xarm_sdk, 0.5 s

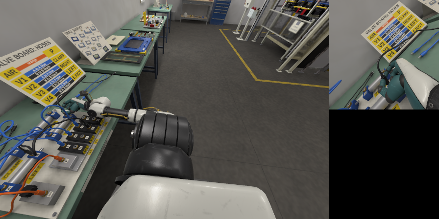R 593 -422 84, 71 67 -21, 69 -73 0, 1, tips 21 35 105, 19 57 106, 7 45 63, -11 43 55, -22 42 51. Base. Head -85 49. Camera 16 -82 577, 3 -65 -76, -100 -9 4
arm.set_servo_cartesian([592.6, -421.8, 84.1, 179.4, -77.8, 44.0])
arm.set_gripper_position(8)
arm.move_thumb(20.6, 35.0, 105.2)
arm.move_index(19.0, 56.9, 106.5)
arm.move_middle(6.6, 44.9, 62.6)
arm.move_ring(-10.6, 43.2, 55.3)
arm.move_little(-22.5, 42.4, 50.8)
base.move(0.0, 0.0, 0.0)
head.move(-84.9, 48.9)

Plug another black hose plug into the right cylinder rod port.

arm.set_servo_cartesian([593.3, -421.8, 91.8, 179.1, -77.9, 44.2])
arm.set_gripper_position(4)
arm.move_thumb(17.2, 45.6, 100.8)
arm.move_index(21.0, 44.6, 99.7)
arm.move_middle(6.6, 45.9, 61.1)
arm.move_ring(-10.6, 44.2, 54.3)
arm.move_little(-22.5, 42.4, 49.8)
